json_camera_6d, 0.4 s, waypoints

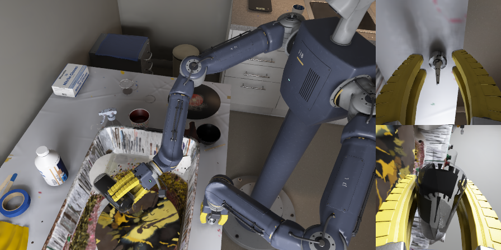R -244 262 964, -74 62 -24, -22 -57 -79, 60. L 98 375 1120, -4 66 75, 100 9 -2, 46. Camera 1105, 4 -66 -75
{"right": {"position": [-0.244, 0.262, 0.964], "rotation": [0.631, 0.531, -0.566, -0.222, -0.575, -0.788], "gripper": 0.060}, "left": {"position": [0.098, 0.375, 1.120], "rotation": [0.085, -0.748, 0.658, 0.996, 0.091, -0.025], "gripper": 0.046}}

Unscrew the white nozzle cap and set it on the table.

{"right": {"position": [-0.242, 0.262, 0.964], "rotation": [0.623, 0.667, -0.409, -0.068, -0.474, -0.878], "gripper": 0.052}, "left": {"position": [0.101, 0.318, 1.055], "rotation": [0.085, -0.748, 0.658, 0.996, 0.091, -0.025], "gripper": 0.046}}
